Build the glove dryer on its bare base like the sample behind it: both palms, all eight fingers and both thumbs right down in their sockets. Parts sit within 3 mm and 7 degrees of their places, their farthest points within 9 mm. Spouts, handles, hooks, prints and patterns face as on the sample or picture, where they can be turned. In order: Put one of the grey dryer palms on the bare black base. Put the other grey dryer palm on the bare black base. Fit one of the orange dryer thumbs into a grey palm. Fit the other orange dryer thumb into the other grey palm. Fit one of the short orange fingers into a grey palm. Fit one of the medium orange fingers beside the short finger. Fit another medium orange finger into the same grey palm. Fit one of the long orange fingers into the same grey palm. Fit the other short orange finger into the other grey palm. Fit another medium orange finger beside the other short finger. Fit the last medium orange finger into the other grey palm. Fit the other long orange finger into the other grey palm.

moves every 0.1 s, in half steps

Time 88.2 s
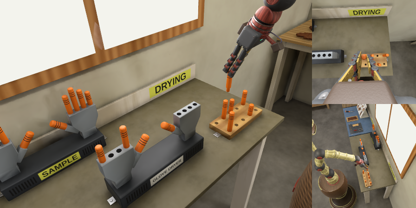C534 R561594433475591532578499563017e634474344

R417456419
R416460420
R415466418
R415472418
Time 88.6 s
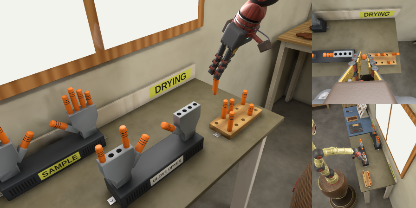C534 R544587417475591532578499563017e636474340

R415476418
R414480416
R413482416
R411484417
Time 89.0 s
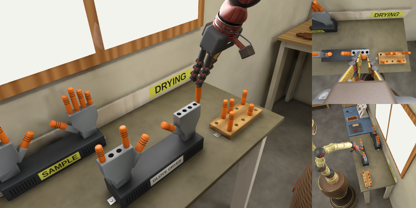C534 R526583401475591532578499563017e631474342

R411488417
R411490419
R411494419
R411496419
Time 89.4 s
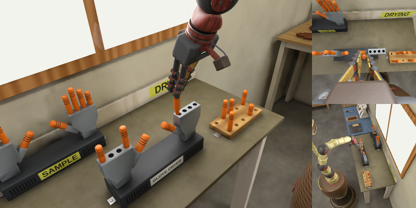C534 R508582385476592532578499563017e620475343

R410498421
R408498424
R409502426
R407506426
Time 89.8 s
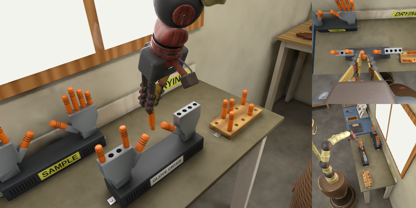C534 R488582370475592532578499563017e605479341

R406510430
R403512435
R407516449
R413518464
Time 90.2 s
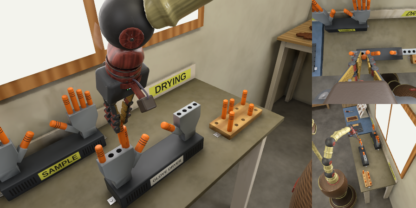C534 R469586358476592532577499563017e587486338

R436518487
R461512502
R486504508
hold
